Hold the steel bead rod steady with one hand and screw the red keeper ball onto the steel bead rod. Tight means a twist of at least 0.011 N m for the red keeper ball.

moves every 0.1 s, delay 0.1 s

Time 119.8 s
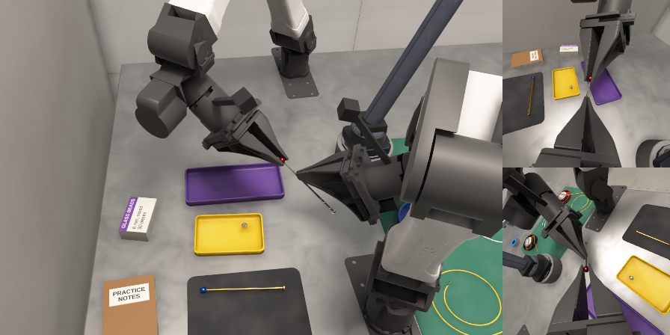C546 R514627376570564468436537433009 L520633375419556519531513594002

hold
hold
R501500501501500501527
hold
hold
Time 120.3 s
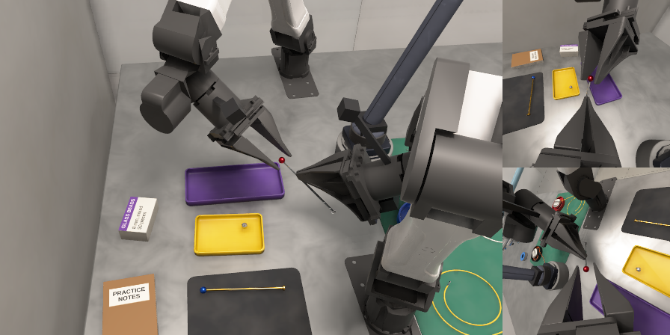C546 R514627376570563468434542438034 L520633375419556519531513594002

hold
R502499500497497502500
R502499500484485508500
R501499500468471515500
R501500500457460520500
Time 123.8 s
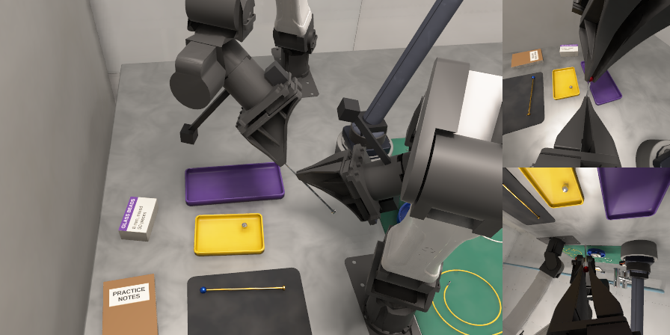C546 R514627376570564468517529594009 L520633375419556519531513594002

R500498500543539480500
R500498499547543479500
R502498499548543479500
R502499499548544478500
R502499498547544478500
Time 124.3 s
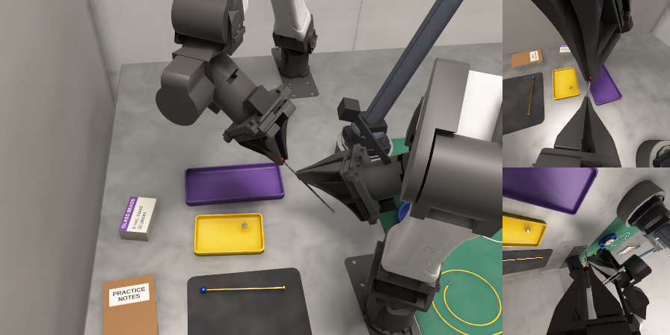C546 R514627376570564468564464568009 L520633375419555519531513594002

R502499498547544478500
R502499498548544477500
R502499498548544477500
R501499498548545477500
R501499498549545477500
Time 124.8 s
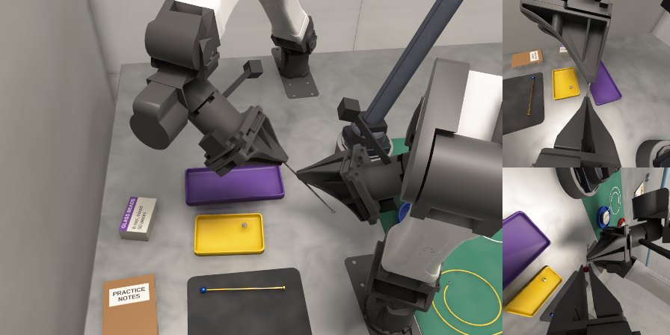C546 R514627376569565468557424469009 L520633375419555519531513594002

R502500499549545476500
R502501499549545476500
R502501499548545477500
R502501499548544477500
R502501500548544477500
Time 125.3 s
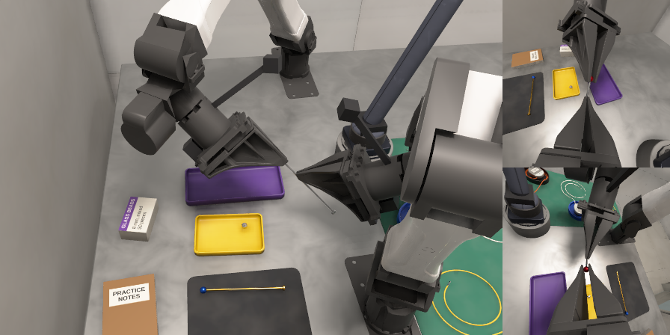C546 R514627376570564468489465407009 L520633375419556519531513594002

R502500500549544477500
R502500500548544478500
R502500500546542479500
R501500501532530485500
hold
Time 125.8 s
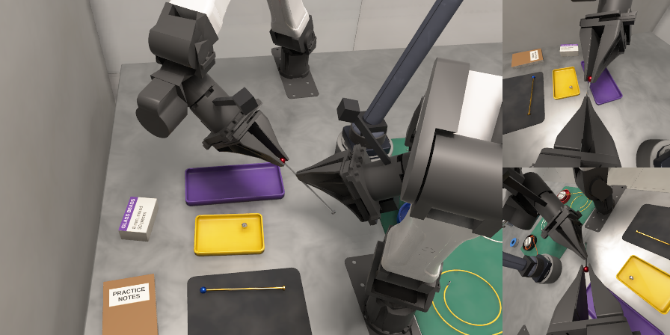C546 R514627376570564468437532429009 L520633375419556519531513594002

R501500501506505497500
hold
hold
R501499501500500500527
hold
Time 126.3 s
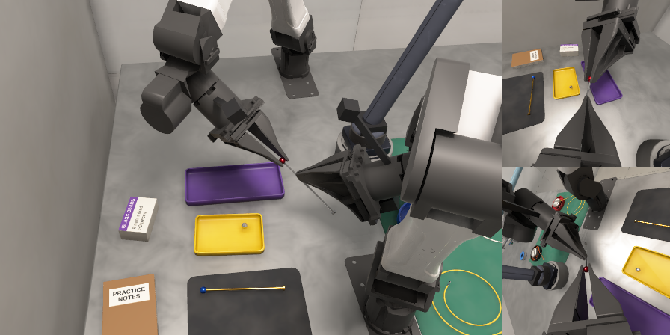C546 R514627376570564468434541438009 L520633375419556519531513594002

hold
hold
R502499501498498502500
R501499500484485508500
R501499500469471515500
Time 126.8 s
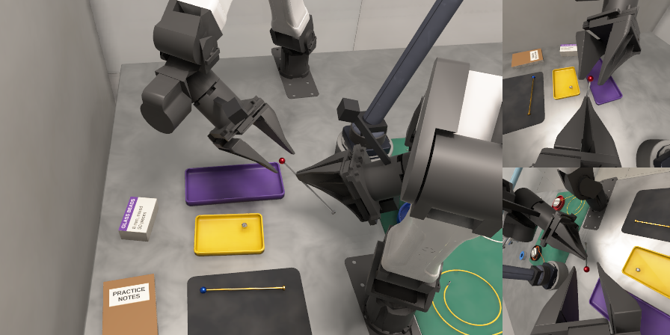C546 R514627376570564468436536433036 L520633375419556519531513594002

R501500499457460520500
R500501500453457522500
R498502501453456522500
R499502501452456522500
R500502500452455522500
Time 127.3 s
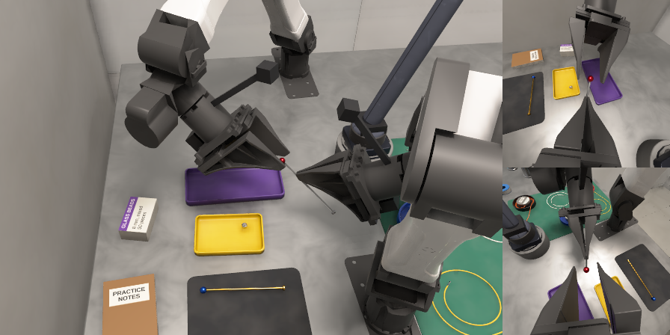C546 R514626376570564468490464407036 L520633375419556519531513594002

R501502500452456522500
R501502500452456522500
R500501500452455522500
R500501499452455522500
R500501498452455522500
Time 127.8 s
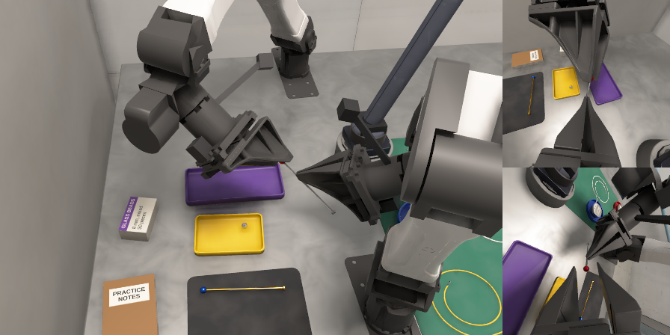C546 R514626376570564468556423469036 L520633375419556519531513594002

R500502499452455522500
R501500499451456522500
R501496500451456522500
R501495501450455522500
R501496500451455522500
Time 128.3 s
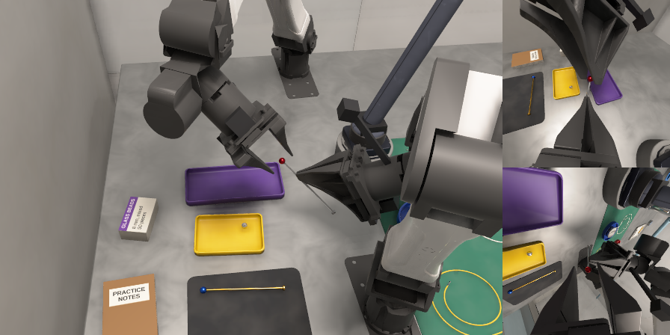C546 R514627376570564468569451553036 L520633375419556519531513594002

R501498500451455522500
R502499500451455522500
R502498500453458521500
R502498500467470515500
hold
